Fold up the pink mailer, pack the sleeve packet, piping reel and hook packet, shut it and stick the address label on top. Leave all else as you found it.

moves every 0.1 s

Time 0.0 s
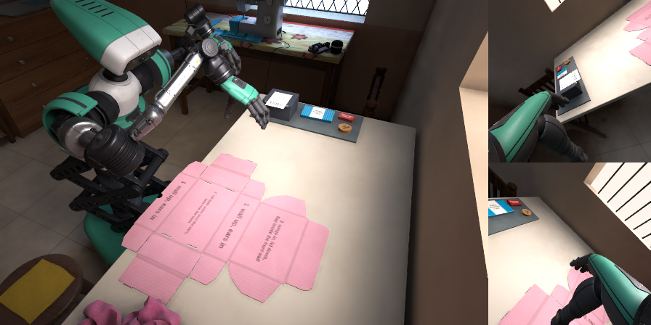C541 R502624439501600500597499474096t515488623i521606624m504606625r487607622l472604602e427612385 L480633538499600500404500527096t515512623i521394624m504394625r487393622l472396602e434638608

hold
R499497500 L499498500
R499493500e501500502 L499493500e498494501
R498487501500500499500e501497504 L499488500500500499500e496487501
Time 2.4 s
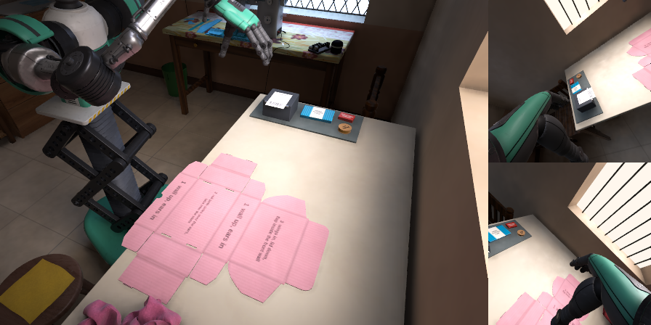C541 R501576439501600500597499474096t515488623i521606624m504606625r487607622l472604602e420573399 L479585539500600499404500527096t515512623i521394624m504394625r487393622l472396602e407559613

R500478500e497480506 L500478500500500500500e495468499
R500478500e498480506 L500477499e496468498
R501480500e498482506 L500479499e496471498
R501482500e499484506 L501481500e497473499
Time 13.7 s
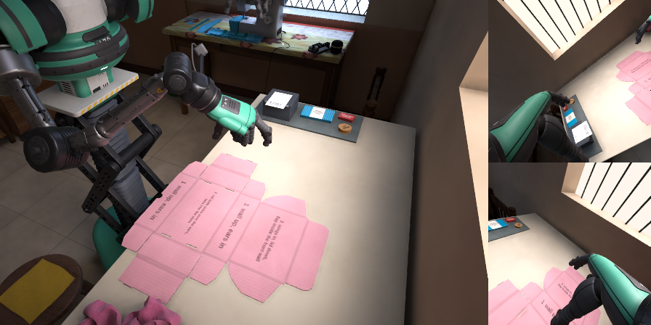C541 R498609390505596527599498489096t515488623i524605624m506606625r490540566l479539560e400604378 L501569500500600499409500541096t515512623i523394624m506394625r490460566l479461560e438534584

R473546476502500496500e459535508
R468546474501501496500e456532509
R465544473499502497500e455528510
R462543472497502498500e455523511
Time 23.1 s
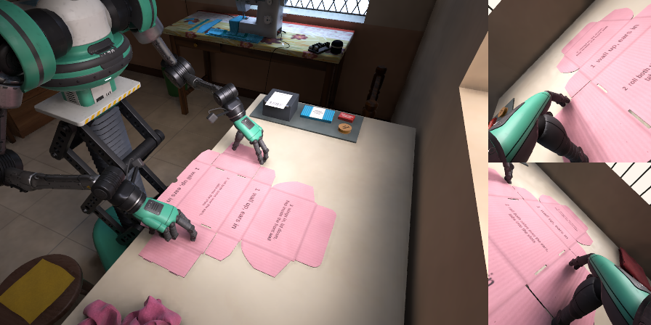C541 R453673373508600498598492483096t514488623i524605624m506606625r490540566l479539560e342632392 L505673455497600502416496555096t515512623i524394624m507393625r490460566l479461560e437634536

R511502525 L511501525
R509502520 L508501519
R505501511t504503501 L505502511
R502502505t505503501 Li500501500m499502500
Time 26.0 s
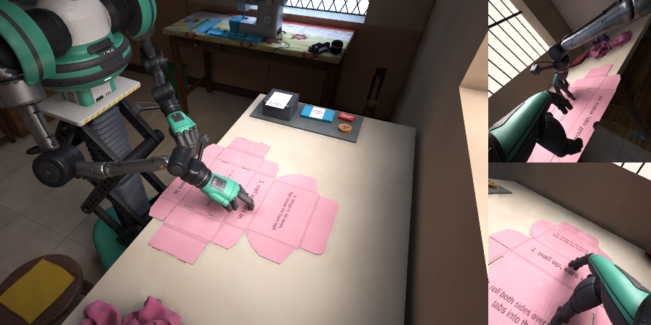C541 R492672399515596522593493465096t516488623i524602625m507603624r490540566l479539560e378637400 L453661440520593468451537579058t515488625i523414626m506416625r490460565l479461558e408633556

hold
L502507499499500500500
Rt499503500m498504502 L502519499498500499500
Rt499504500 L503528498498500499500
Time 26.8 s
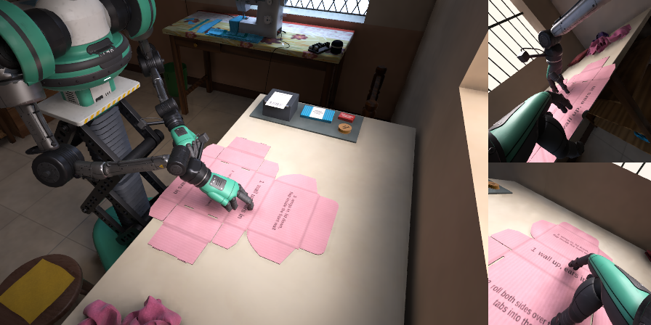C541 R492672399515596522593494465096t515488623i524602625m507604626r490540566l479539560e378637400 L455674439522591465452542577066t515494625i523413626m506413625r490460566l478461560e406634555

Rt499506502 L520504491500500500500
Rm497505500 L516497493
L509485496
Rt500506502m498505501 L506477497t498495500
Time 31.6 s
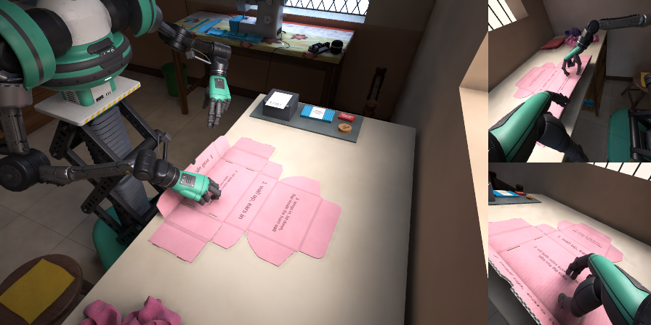C541 R470672406513594532598493482040t518523624i524579625m506576624r490540565l479539559e357637396 L469648478468595494471497596096t515512623i523394624m506394625r490460566l479461560e433615574

R501501499500500500500t495477500m499509504
Rt494479500m499510504
Rt495487499m500509503
Rt498499500m500505501
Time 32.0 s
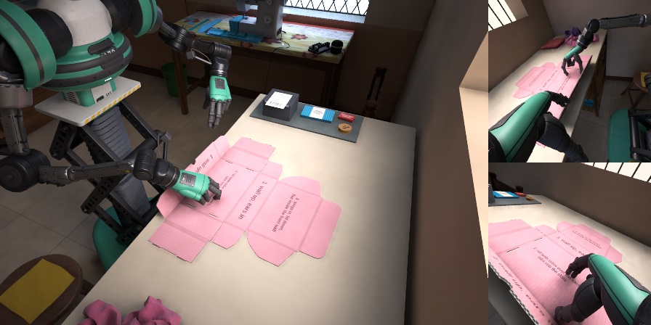C541 R471671406513594532598492482063t514502624i524579625m505581627r490540566l479539559e356637396 L469648478468595494471497596096t515512623i523394624m506394625r490460566l479461560e433615574

Rt499503500
Rt500506500m500504500
Rt500508500
Rt500510500m500502499
R500507500500500501500t500511500m500501499
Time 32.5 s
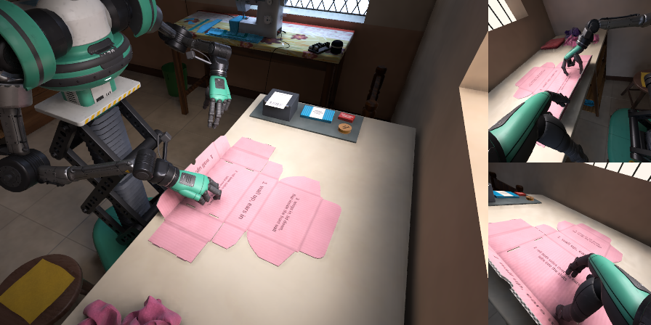C541 R470671406513594532598493482060t514506624i524579625m506584627r490540566l479539559e356637396 L469648478468595494471497596096t515512623i523394624m506394625r490460566l479461560e433615574

R499510501500500502500t500511500m500500499
R498512501501500502500t500512500m501498499
R498515502501500502500t500512500m500496500
R498518502501500502500t500513500m500494500
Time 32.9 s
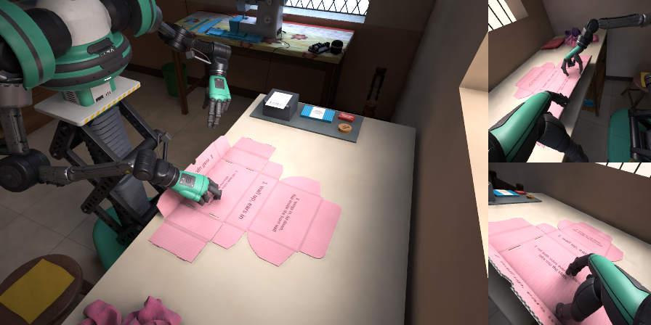C541 R470672406511594533598495482059t515509624i524579625m507586625r490540566l479539559e357637396 L469648478468595494471497596096t515512623i523394624m506394625r490460566l479461560e433615574

R497520503500500503500t500513500m499493500 L502500500500501500500
R497521503t500515500m499492500
Rt499515500m499490500
R497521503501500502500t499516499m498488500
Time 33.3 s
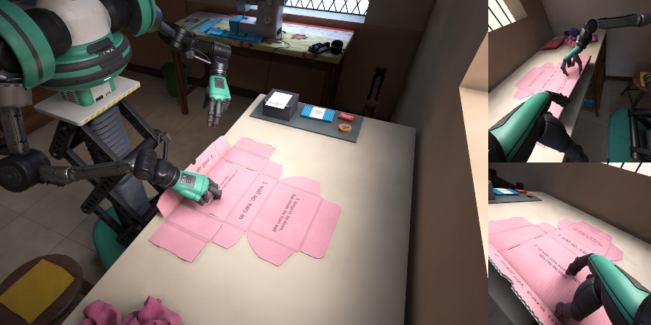C541 R470672406510594532598496482058t515510624i524579625m508586625r490540566l479539559e357637395 L469648479469595494472497596096t515512623i523394624m506394625r490460566l479461560e433614574

Rt499517499m498487500
Rt499517499m498486500
Rt499518499m498485500
Rt499519499m498484500
Rt499519498m498483499 L503501498
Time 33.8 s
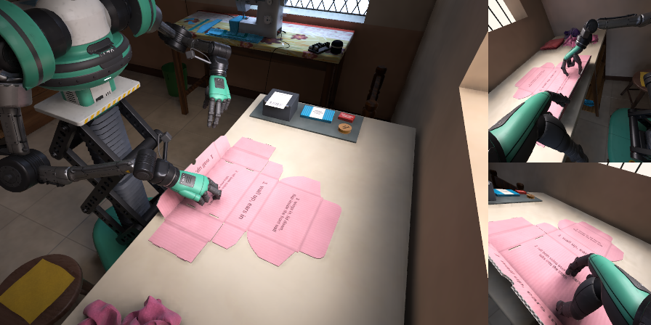C541 R470671406510594533598495482054t516513625i524579625m507583625r490540566l479539559e357637395 L469648479469595494472497596096t515512623i523394624m506394625r490460566l479461560e433614574

L504501498
R497521503m498484499
Rt497509499m498484500
Rt496504500m498485500
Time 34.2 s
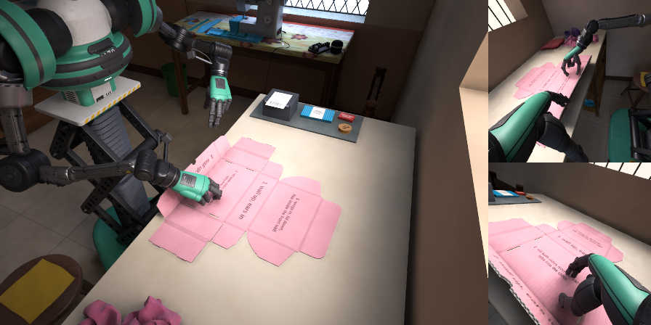C541 R471672406513594532598493482040t517525623i524579625m507580624r490540566l479539559e357637396 L470648478468595494472497596096t515512623i523394624m506394625r490460566l479461560e434615573

Rt496501500
Rt496498500
R501501499500500500500t495496500
Rt495494501
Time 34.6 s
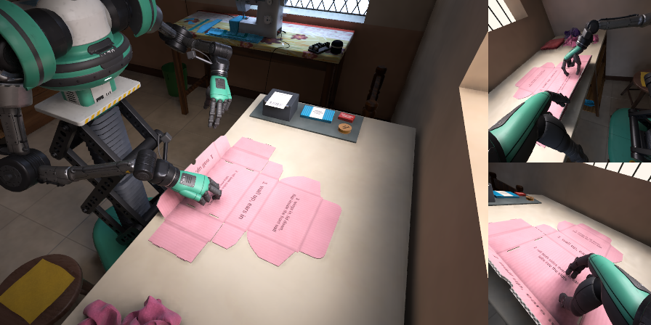C541 R471671406513594532598492482037t515524623i524579625m506574625r490540566l479539559e356637396 L470648478468595494472497596096t515512623i523394624m506394625r490460566l479461560e434615573

Rt496493501
Rt499492501m501508501
Rt499491501m501512501
Rt499489500m501511500
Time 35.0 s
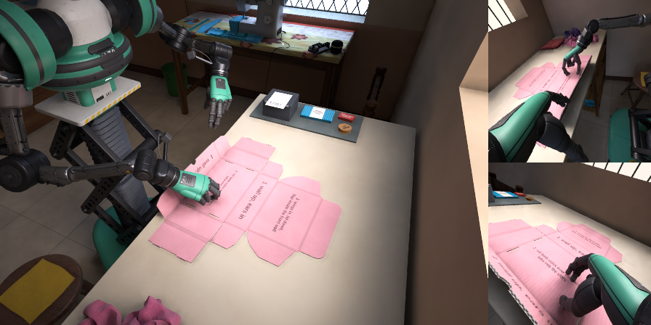C541 R471671406513594532598492482040t514521624i524579625m506574625r490540566l479539559e357637396 L470648478468595494472497596096t515512623i523394624m506394625r490460566l479461560e434615573

Rt499489500
Rt499489500m500502500
R498505501500500501500t499490500
R497508501500500502500 L499500500
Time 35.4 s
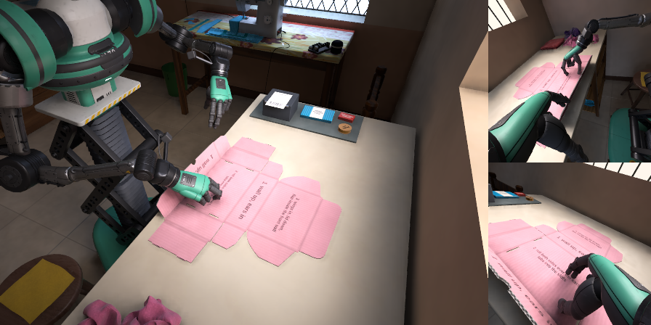C541 R471671406513594532598493482048t514516624i524579625m506579625r490540566l479539559e357637396 L470648478468595494472497596096t515512623i523394624m506394625r490460566l479461560e434615573

R496511502501500503500t500491501
R495513503 L499500500
R494516503501500503500t500490501
R494518504500499504500t500489501 L500500500
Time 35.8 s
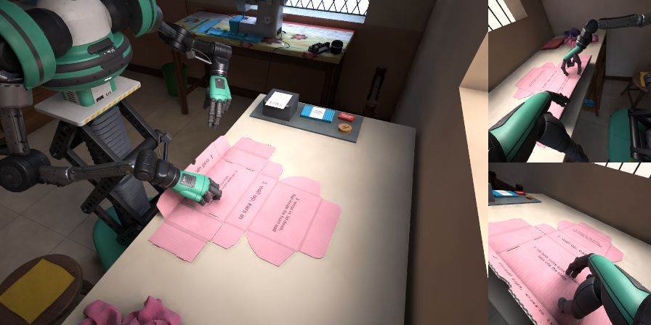C541 R471672406511594533598494482047t515518624i524579625m506581625r490540566l479539559e357637395 L469648478468595494472497596096t515512623i523394624m506394625r490460566l479461560e433614573

R494519504t499487501m500498501
Rt499486501
Rt499485501
Rm499497501
Rt499484500
Rt498483500m499496501
Rt498482500 L500500500
Rt498482500m499496502
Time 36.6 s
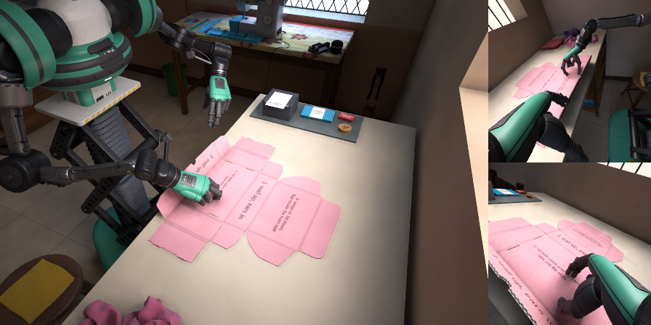C541 R471672406511594532598495483047t515518624i524579625m507581625r490540566l479539559e358637395 L469648479468595494472497596096t515512623i523394624m506394625r490460566l479461560e433614574

Rt498481500m499496502
Rt498481500m499496502
hold
hold
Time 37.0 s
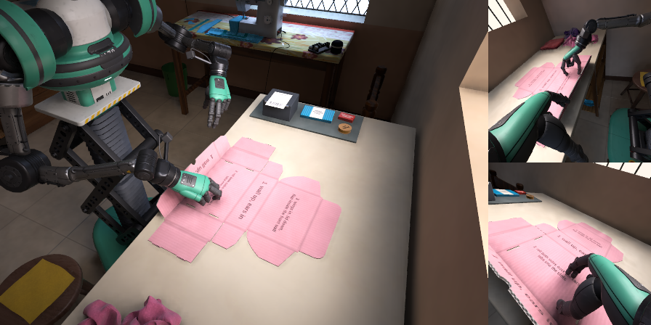C541 R471671406511594532598494482052t516513625i524579625m507580625r490540566l479539559e357637395 L469648479468595494472497596096t515512623i523394624m506394625r490460566l479461560e433614574

Rm499496501
Rt496487499
hold
Rt496491499m499495501
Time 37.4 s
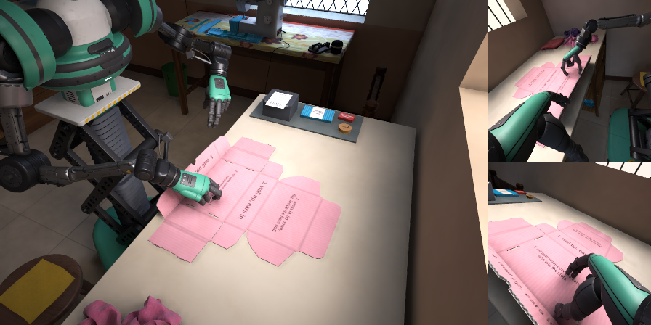C541 R471671406511594532598494482058t516507624i524579625m506580625r490540566l479539559e357637395 L469648479468595494472497596096t515512623i523394624m506394625r490460566l479461560e433614574

Rt495494500
Rt495497500
Rt496501500m499494501
Rt496504500
Rt496507500m499493501 L501500499
Rt496509500
Rt496511500m499492501
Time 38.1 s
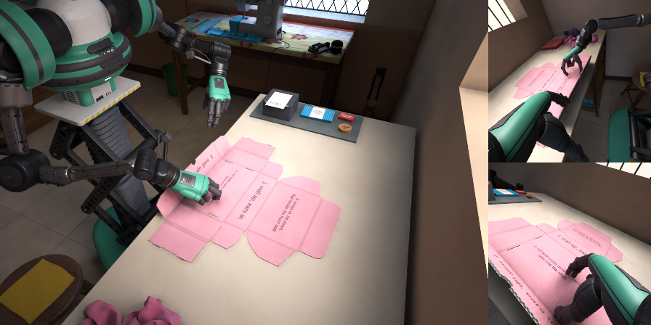C541 R470671406511594532598494482062t515503624i524579625m506582625r490540566l479539559e357637395 L469648479468595494472497596096t515512623i523394624m506394625r490460566l479461560e433614574

Rt496513500m499491501
Rt496515500m499490501
Rt496517500 L502502501500500499500
Rt496518500m499489500 L501510507501503494500
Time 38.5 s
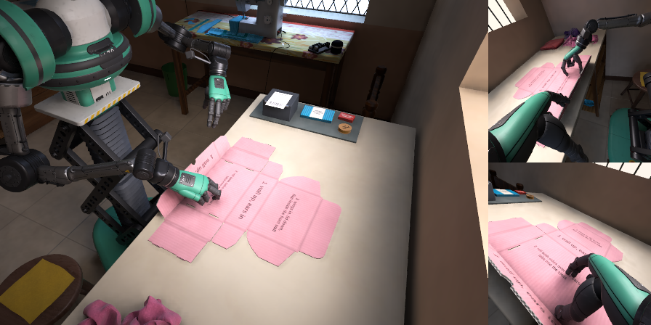C541 R470671406511594532598494482060t515506624i524579625m506583626r490540566l479539559e357637395 L469648479469595494472497596096t515512623i523394624m506394625r490460566l479461560e433614574

Rt496519499m499488500 L500521513501506488500
Rt496519499m499487500 L499531510500505484500
Rt497518498 L499536504499502482500m500501500
L506532496497497484500
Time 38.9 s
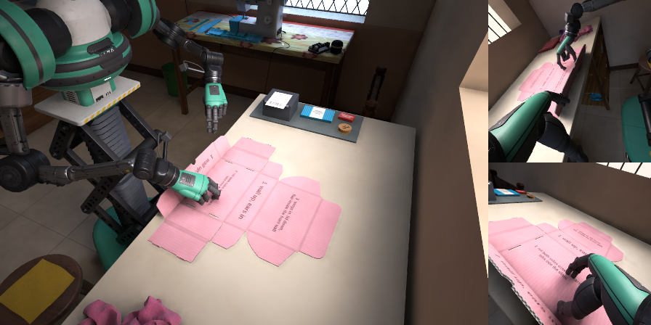C541 R470671406511594532598495482051t514514625i524579625m506580626r490540566l479539559e357637395 L469660483490599494477503597096t515512623i523394624m506394625r490460566l479461560e424613579

Rt498514498m499489499 L515525491496494487500t500499501i500501501m500502500
Rm499490500 L523518486494491491500m500501500
Rt498507499 L523511486494491494500
Rt498504500 L513504491
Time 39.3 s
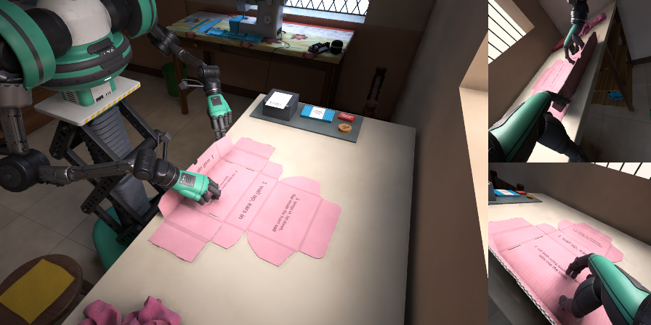C541 R470672406512594532598494482042t514522623i524579625m506579625r490540566l479539559e357637396 L477668478505599486467515593096t515511623i523395625m507396625r490460566l479461560e419619574

Rt498502500
Rt498500500 L502500499
Rt498497500
R501501499500500500500t498496501m499492500
Rt498494501 Lm499498499
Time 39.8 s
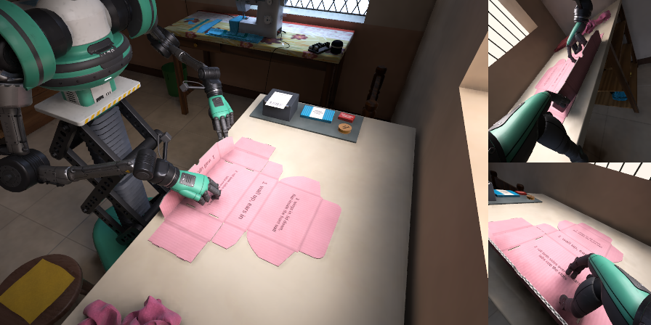C541 R470671406512594532598493483041t514522624i524579625m506575625r490540566l479539559e356637395 L478668477506599486467515593096t515511623i523395625m507396626r490460566l479461560e419620574

Rt499494501m499495500
Rt500494501m500506500 L499500500
Rt500493501m501508500
Rt501492501m501507500 Lm500499500
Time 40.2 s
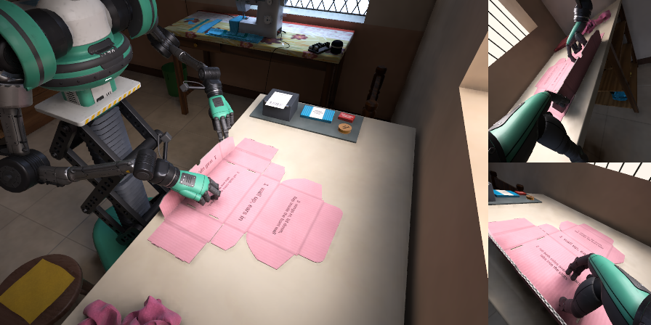C541 R470671406512594532598493482044t514519624i524579625m506576625r490540566l479539559e357637395 L478668477506599486467515593096t515511623i523395625m506395625r490460566l479461560e418620574

Rt501492500
R499505501501500501500t501492500
R498509502501500502500t500492500
R496513503501500502500
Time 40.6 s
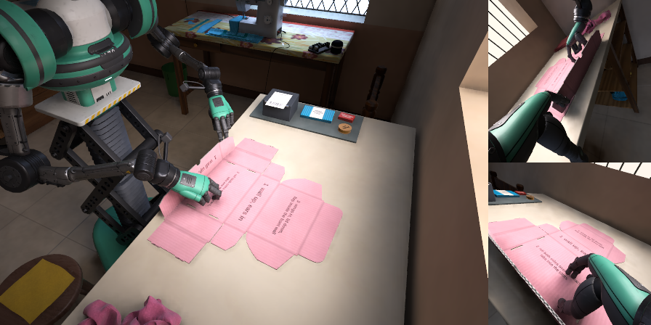C541 R471671406511594533598494482048t515516624i524579625m506579625r490540566l479539559e357636395 L478668477506599486467515593096t515511623i523395625m506395625r490460566l479461560e418619574

R495517504501500503500
R495519505t500492500
Rt500491501
Rt500490501 Lm501500501
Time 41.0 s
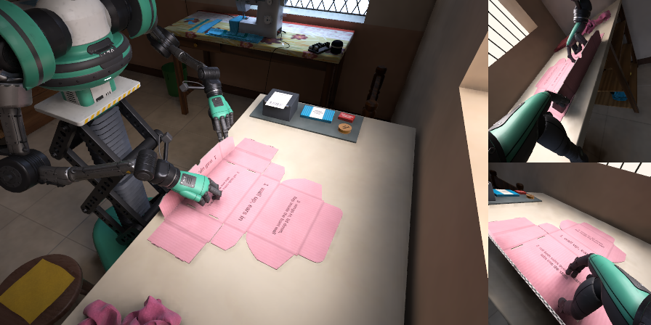C541 R470672406511594533598495482048t515517624i524579625m507580624r490540566l479539559e357636395 L478668477506599486467515593096t515511623i523395625m506395625r490460566l479461560e418619574

Rt500489501
Rm499499502
Rt500488501
L502501499m500501500
Rt500487501m499499502 L503501498
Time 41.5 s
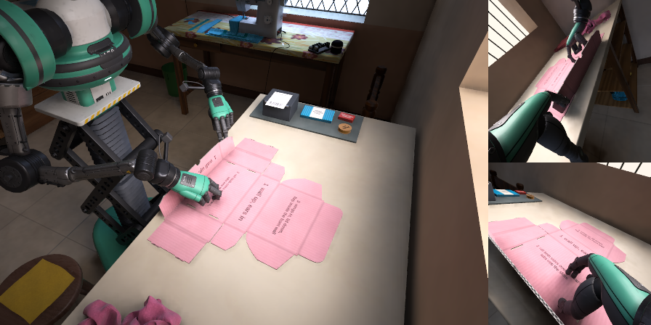C541 R470672406511594533598495482048t515517624i524579625m507580624r490540566l479539559e357636395 L478668477506599486467515593096t515511623i523395625m507395626r490460566l479461560e418620574

L504501498499499500500m499500499
Rt501487501m499499502 L504501498
L504501498499499499500
Rt501487501m499499502 L504501498499499499500i500502501m499501500
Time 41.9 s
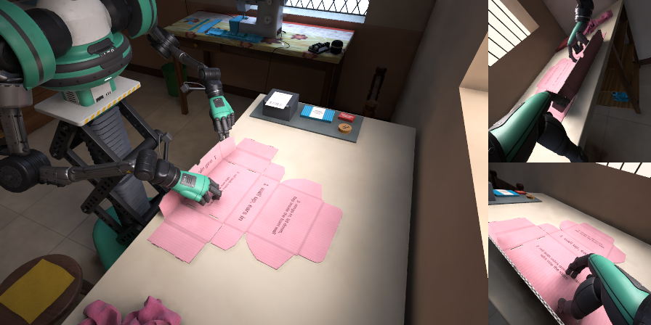C541 R471672406511594533598495482048t515516624i524579625m506579625r490540566l479539559e357637395 L479668476507599485466517592096t515511623i523395625m507396625r490460566l479461560e418620573

L506501494498494501500t500498501i500503501
Rt501486501 L508501489497488503500t500493502i500505502m500504501r500500498l500500499
Rm499500502 L508500487498485505500t500484504i500508502m500508501r500500497l500500497
L505499487498484507500t500476504i500512502m500512500l501500497
